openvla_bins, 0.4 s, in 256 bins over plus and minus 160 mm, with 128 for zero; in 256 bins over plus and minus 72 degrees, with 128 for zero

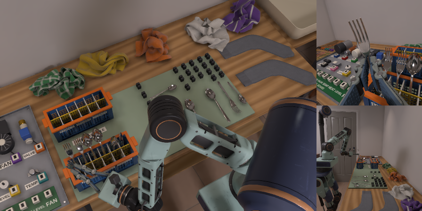R -272 220 1132, -87 -34 35, 45 -83 33, 6. Base. Camera 2134, 2 -51 -86

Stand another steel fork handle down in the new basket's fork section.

126 147 164 128 128 128 0 128 128 128
